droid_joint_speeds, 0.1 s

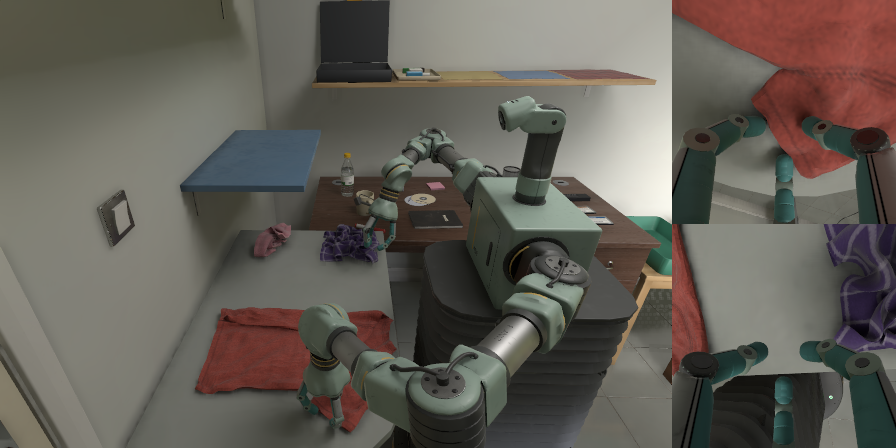R joints 118 78 -118 144 -116 73 2, 358 -259 889, 30 30 -91, -64 -64 -42, 35, tips 0 -26 146, 22 13 146, -22 13 147. L joints 94 52 -106 109 -120 93 -93, 466 275 800, 0 0 -100, -53 -85 0, 40, tips 0 28 147, 24 -14 147, -24 -14 146. Torso joints 265. Base. Camera 407 808 1543, 6 -88 -48, -100 -5 -2

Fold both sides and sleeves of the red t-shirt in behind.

[0.00, 0.00, 0.00, 0.00, 0.00, 0.00, 0.00, 0.75, 0.000, 0.000, 0.000, 0.000, 0.000, 0.000, 0.000, 0.000, 0.000, 0.00, 0.02, -0.01, -0.02, 0.01, 0.00, -0.04, 0.72, 0.000, 0.000, 0.000, 0.000, 0.000, 0.000, 0.000, 0.000, 0.000, 0.000, 0.000, 0.000, 0.00]
